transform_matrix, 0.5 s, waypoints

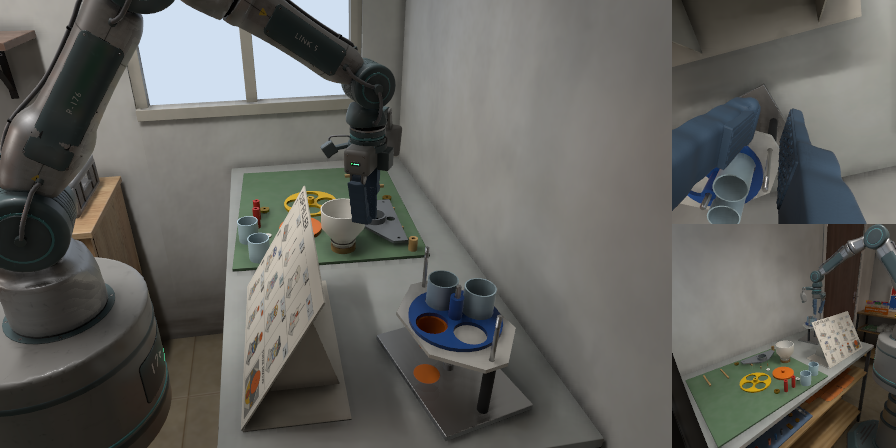R 584 101 279, 1 0 -100, 53 85 0, 21. Base. Camera 406 -735 733, 12 86 -49, 99 -15 -1
matrix: -0.851 0.526 0.015 0.584 0.526 0.851 -0.004 0.101 -0.015 0.004 -1.000 0.279; gripper: 0.021
base: 0.000 0.000 0.000

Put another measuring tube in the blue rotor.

matrix: -0.851 0.525 0.008 0.453 0.525 0.851 0.002 0.257 -0.006 0.006 -1.000 0.298
